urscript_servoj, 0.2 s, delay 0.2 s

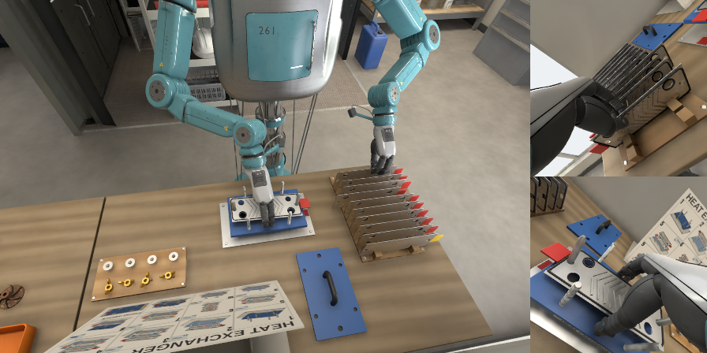R joints 32 23 -56 93 7 -68 57, 484 -100 66, 2 5 -100, 100 1 2, 87, tips 15 -4 124, 24 99 125, 6 97 125. L joints 9 54 -44 118 5 -57 62, 398 264 78, 10 0 -99, -99 -1 -10, 0, tips 16 -44 123, 24 -57 125, 6 -57 124. Torso joints 458. Base. Camera 885 -176 733, -61 11 -79, 16 99 2
servoj([0.5518, 0.3936, -0.9721, 1.6313, 0.1175, -1.1799, 0.9997]) # right
rq_move(23) # right
set_thumb([0.015, -0.004, 0.124]) # right
set_index([0.024, 0.099, 0.125]) # right
set_middle([0.006, 0.097, 0.125]) # right
servoj([0.1594, 0.9345, -0.7611, 2.0644, 0.0791, -0.9985, 1.0890]) # left
rq_move(255) # left
set_thumb([0.016, -0.044, 0.123]) # left
set_index([0.024, -0.057, 0.125]) # left
set_middle([0.006, -0.057, 0.124]) # left
set_torso([0.458])
set_base([0.000, 0.000, 0.0000])

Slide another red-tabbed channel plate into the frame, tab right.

servoj([0.5592, 0.3991, -0.9650, 1.6606, 0.1292, -1.2096, 0.9936]) # right
set_thumb([0.015, -0.005, 0.124]) # right
set_index([0.024, 0.098, 0.125]) # right
set_middle([0.006, 0.098, 0.125]) # right
servoj([0.1594, 0.9348, -0.7610, 2.0659, 0.0792, -1.0004, 1.0892]) # left
set_thumb([0.017, -0.057, 0.117]) # left
set_index([0.022, -0.050, 0.122]) # left
set_middle([0.006, -0.050, 0.121]) # left
set_base([0.000, 0.000, -0.0001])
